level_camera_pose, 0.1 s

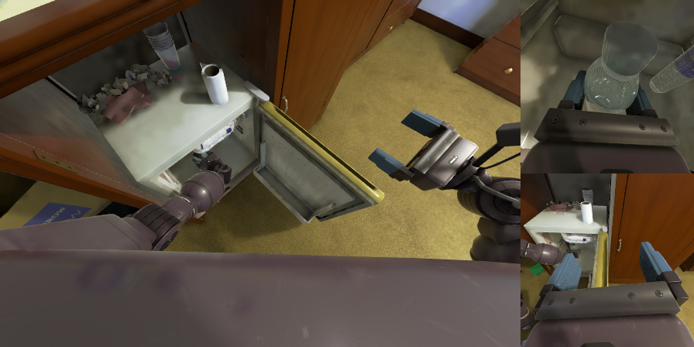R 268 295 190, -68 9 72, 70 -22 68, 94. L -275 738 367, -69 36 63, 68 0 73, 60. Camera 1070, 0 93 36, 100 0 0
R567574298432509572570478568094 L431684342431536563568500573060

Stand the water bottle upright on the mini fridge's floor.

L428687344430536562566500575049
